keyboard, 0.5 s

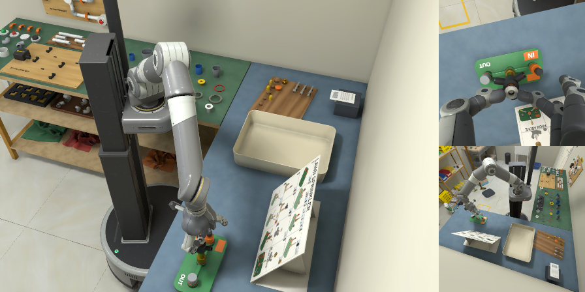R -66 1257 808, 4 100 3, 54 -4 84, 20, tips 0 -23 158, 30 101 173, 0 20 160, -30 101 173. Base. Camera 1413, 0 71 70, 100 0 0

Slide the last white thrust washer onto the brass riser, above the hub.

> f13 x15
